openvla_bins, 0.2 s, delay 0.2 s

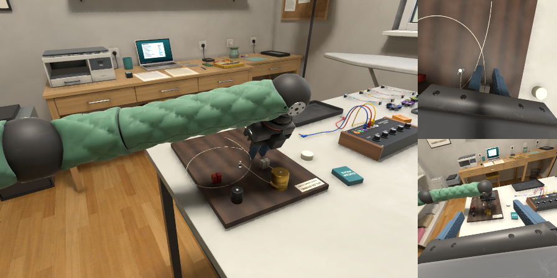R 302 -73 234, -42 -11 90, 88 -28 38, 110. L 133 38 657, -15 62 77, 92 -20 34, 24. Camera 381, -3 -89 -46

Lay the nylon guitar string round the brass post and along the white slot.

128 128 128 128 128 128 255 126 118 115 130 138 133 93
